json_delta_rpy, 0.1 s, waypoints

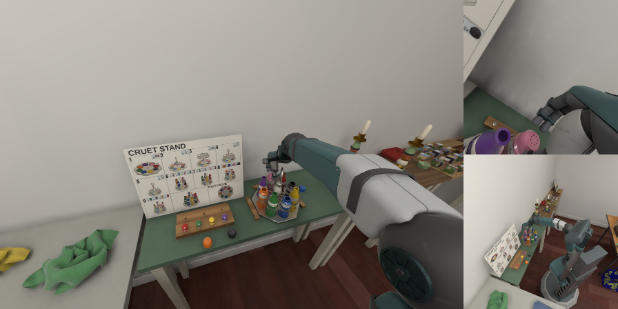R 565 299 126, 1 -1 -100, 86 51 0, 37, tips 15 21 124, 24 72 126, 7 73 126. Base. Camera 19 214 571, 74 38 -55, 46 -89 0

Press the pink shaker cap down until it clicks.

{"arm": {"position": {"x": -0.6, "y": 0.0, "z": 7.6}, "rotation": {"roll": 0.5, "pitch": 0.6, "yaw": -1.0}, "grip": 0.39, "thumb": {"thumb_x": -0.1, "thumb_y": -0.3, "thumb_z": -0.1}, "index": {"index_x": 0.1, "index_y": 0.7, "index_z": 0.1}, "middle": {"middle_x": 0.0, "middle_y": -0.9, "middle_z": 0.0}}, "base": {"forward": 0.0, "left": 0.0, "turn_left": 0.1}}
